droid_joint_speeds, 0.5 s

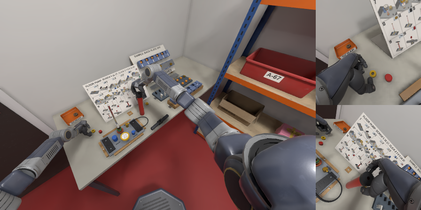R joints 12 66 -49 45 55 -62 -18, 698 -85 971, 0 0 -100, 80 59 0, 54, tips 15 12 125, 24 81 125, 6 81 125, -10 40 66, -21 39 60. L joints 45 55 -91 47 66 -25 27, 646 287 782, 8 -33 -94, -97 -25 0, 20, tips 17 -22 106, 17 -71 107, 7 -43 74, -10 -40 66, -21 -39 60. Torso joints 639. Base. Camera 111 -24 1499, 64 -21 -74, -31 -95 0

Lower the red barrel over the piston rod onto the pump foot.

[0.00, 0.00, 0.00, 0.00, 0.00, 0.00, 0.00, 0.56, 0.000, 0.014, 0.000, 0.000, -0.010, 0.000, 0.000, -0.010, 0.000, 0.000, 0.000, 0.000, 0.000, 0.000, 0.000, 0.00, 0.00, 0.00, 0.00, 0.00, 0.00, 0.01, 0.80, 0.000, 0.000, 0.000, 0.000, 0.000, 0.000, 0.000, 0.000, 0.000, 0.000, 0.000, 0.000, 0.000, 0.000, 0.000, 0.000, 0.000, 0.000, 0.000]
